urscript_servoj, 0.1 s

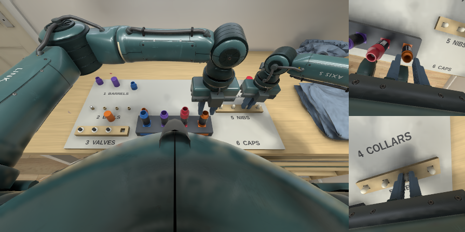R joints 85 61 -101 105 -97 76 -129, 435 -297 39, 0 0 -100, -9 -100 0, 11. L joints 87 -1 -87 96 87 -93 97, 343 -101 132, 0 -1 -100, 1 -100 1, 26. Torso joints 365. Base. Head 0 57. Camera 99 0 480, 54 0 -84, 0 -100 0
servoj([1.4858, 1.0627, -1.7651, 1.8401, -1.6859, 1.3232, -2.2547]) # right
rq_move(229) # right
servoj([1.5181, -0.0254, -1.5252, 1.6673, 1.5200, -1.6144, 1.6992]) # left
rq_move(194) # left
set_torso([0.365])
set_base([0.000, 0.000, 0.0000])
set_head([0.0024, 0.9989])

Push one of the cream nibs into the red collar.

servoj([1.4858, 1.0617, -1.7649, 1.8409, -1.6848, 1.3227, -2.2541]) # right
rq_move(255) # right
set_base([0.000, 0.000, 0.0001])
